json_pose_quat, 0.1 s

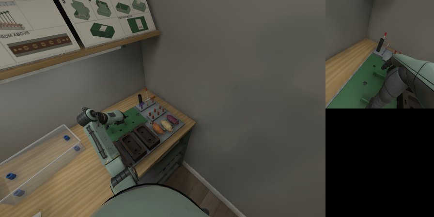R 702 139 80, 24 10 -97, 45 -89 2, 83, tips 20 -13 147, 20 125 148, 8 53 89, -13 48 79. Base. Camera 108 -22 748, 68 -19 -71, -27 -96 0
{"arm": {"position": [0.702, 0.139, 0.080], "rotation": [0.021, -0.964, -0.231, -0.128], "gripper": 0.083, "thumb": [0.020, -0.013, 0.147], "index": [0.020, 0.125, 0.148], "middle": [0.008, 0.053, 0.089], "ring": [-0.013, 0.048, 0.079]}, "base": [0.000, 0.000, 0.000]}

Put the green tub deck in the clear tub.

{"arm": {"position": [0.702, 0.140, 0.075], "thumb": [0.020, -0.013, 0.148], "index": [0.020, 0.125, 0.149], "ring": [-0.014, 0.049, 0.079]}}
